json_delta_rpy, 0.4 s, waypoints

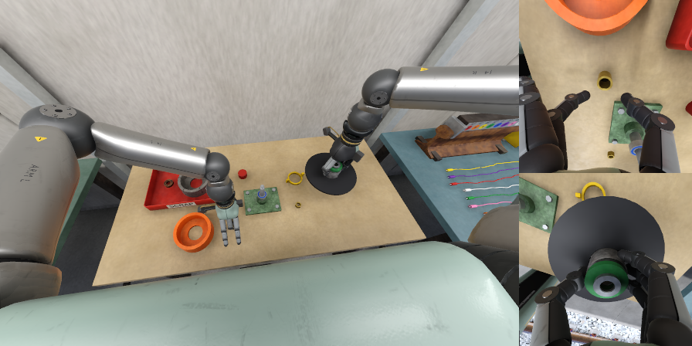R 460 -326 218, 0 0 -100, 47 -88 0, 51, tips 0 -33 144, 23 26 146, 0 36 146, -23 27 146. L 377 67 77, 0 0 -100, 100 0 0, 46, tips 0 33 145, 23 -100 131, 0 -31 147, -23 -99 132. Base. Head -7 56. Camera 126 -11 745, 55 -7 -83, -13 -99 0

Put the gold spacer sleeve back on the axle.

{"right": {"position": {"x": 0.1, "y": -0.1, "z": 2.1}, "rotation": {"roll": -0.1, "pitch": 0.0, "yaw": 0.0}, "grip": 0.29, "thumb": {"thumb_x": 0.0, "thumb_y": 34.6, "thumb_z": -12.5}, "index": {"index_x": 0.0, "index_y": -14.1, "index_z": -4.0}, "middle": {"middle_x": 0.0, "middle_y": -27.4, "middle_z": -8.6}, "ring": {"ring_x": 0.0, "ring_y": -15.1, "ring_z": -4.0}}, "left": {"position": {"x": -3.9, "y": 6.4, "z": -5.4}, "rotation": {"roll": 0.1, "pitch": 0.0, "yaw": 0.0}, "thumb": {"thumb_x": 0.0, "thumb_y": -0.1, "thumb_z": 0.1}, "index": {"index_x": 0.0, "index_y": -3.1, "index_z": -3.0}, "middle": {"middle_x": 0.0, "middle_y": 0.1, "middle_z": 0.1}, "ring": {"ring_x": 0.0, "ring_y": -3.5, "ring_z": -2.6}}, "base": {"forward": -0.1, "left": -0.1, "turn_left": 0.0}, "head": {"pan": -0.1, "tilt": -0.1}}
